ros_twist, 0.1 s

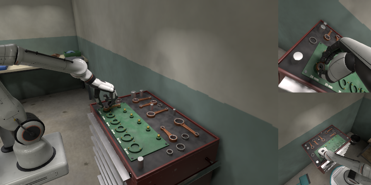R 469 120 56, 0 1 -100, 100 0 0, 29, tips 22 41 177, 33 91 178, 9 92 178, -14 57 93, -30 56 84. Base. Camera 197 -810 562, 44 80 -41, 87 -48 -1

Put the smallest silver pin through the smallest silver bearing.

twist: {linear: {x: 0.075, y: -0.056, z: 0.074}, angular: {x: -0.01, y: 0.00, z: -0.26}}
gripper: {position: 0.023}
thumb: {thumb_x: 0.001, thumb_y: 0.024, thumb_z: 0.000}
index: {index_x: 0.000, index_y: -0.025, index_z: 0.000}
middle: {middle_x: 0.000, middle_y: -0.024, middle_z: 0.000}
ring: {ring_x: 0.000, ring_y: 0.000, ring_z: 0.000}
little: {little_x: 0.000, little_y: 0.000, little_z: 0.000}
cmd_vel: {linear: {x: 0.000, y: 0.000}, angular: {z: 0.00}}
